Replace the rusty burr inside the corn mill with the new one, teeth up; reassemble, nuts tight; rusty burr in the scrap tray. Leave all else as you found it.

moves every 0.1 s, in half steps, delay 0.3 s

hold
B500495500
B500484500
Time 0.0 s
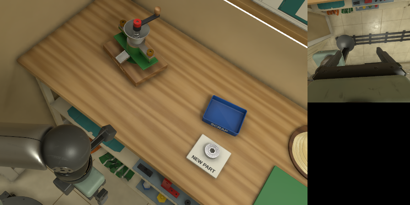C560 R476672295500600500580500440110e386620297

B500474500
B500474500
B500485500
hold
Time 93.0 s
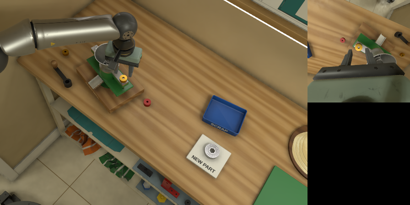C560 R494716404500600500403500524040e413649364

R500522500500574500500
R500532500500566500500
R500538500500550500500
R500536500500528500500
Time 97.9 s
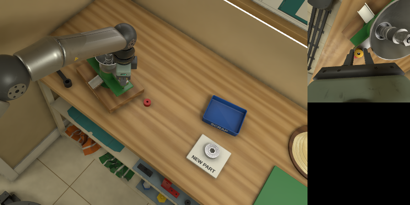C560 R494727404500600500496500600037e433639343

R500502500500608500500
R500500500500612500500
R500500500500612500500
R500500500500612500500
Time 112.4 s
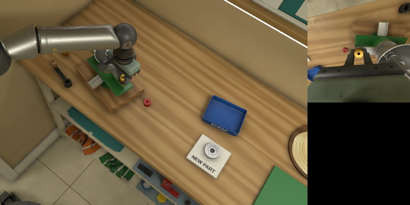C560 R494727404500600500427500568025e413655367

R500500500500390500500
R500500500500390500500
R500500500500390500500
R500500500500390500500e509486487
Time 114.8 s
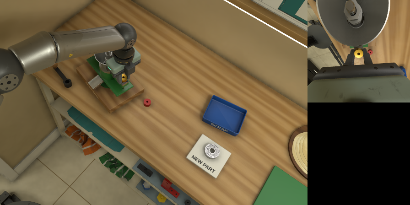C560 R494726404500600500554500584025e429640347

R500500500500438500500
R500500500500478500500
hold
hold
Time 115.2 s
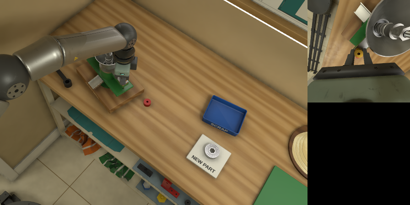C560 R494726404500600500498500600025e433639343

R500500500500500500510
hold
hold
hold
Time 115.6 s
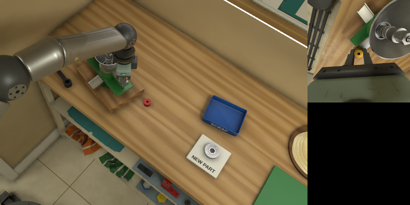C560 R494726404500600500496500600035e433639343

R500500500500508500500
R500500500500548500500
R500500500500590500500
R500500500500606500500e477502523
R500500500500610500500
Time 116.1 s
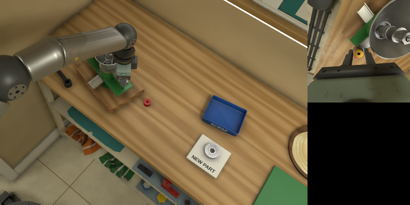C560 R494726404500600500503500600035e432639344

R498500501500612500500
R500500500498610501500
R500500500498610501500
R500502500500610500500
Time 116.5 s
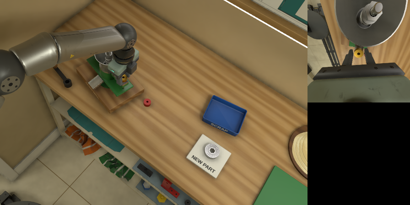C560 R494726404500600501575499566035e428640348

R500502500500612500500
R502500499500612500500e481510522
R500500500500610500500
R498500501500610500500
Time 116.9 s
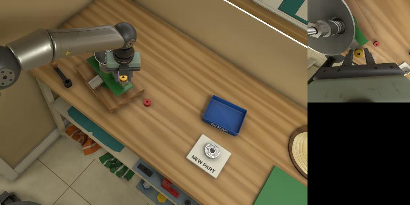C560 R494726404500600500599500489035e425641352

R500500500500610500500
R500500500500612500500
R499500498500612500500
R502500499500610500500e485518521
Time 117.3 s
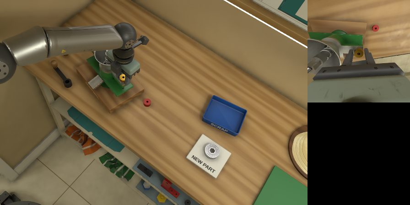C560 R494726404500600500557500418035e421644356

R500500500500610500500
R500500500500610500500
R500500500500612500500
R501500502500610500500
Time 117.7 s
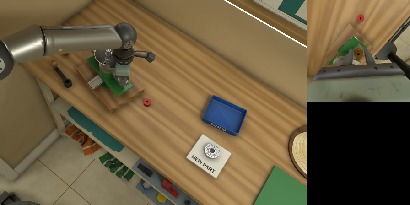C560 R494726404500600500477500403035e418647360

R498500501500610500500
R499502498500612500500e488520518
R500500500500610500500
R501500502500610500500
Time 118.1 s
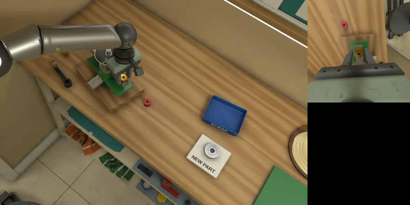C560 R494726404500600500407500463035e415650363

R502500499500612500500
R500502500500604500465
R498502501500564500500
hold
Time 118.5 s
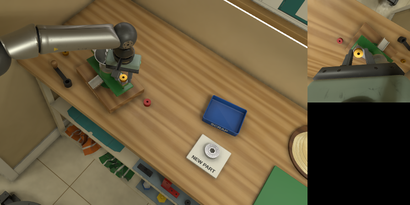C560 R494726404500600500406500535035e413653366

hold
R500500500500500500500
hold
hold
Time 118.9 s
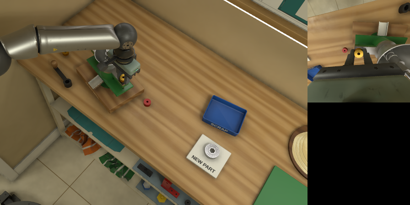C560 R494727404500600500427500568025e413654367

R500498500500452500500e500500500
R500498500500406500500
R500498500500390500500
R500498500500390500500
R500498500500390500500
R500498500500388500500
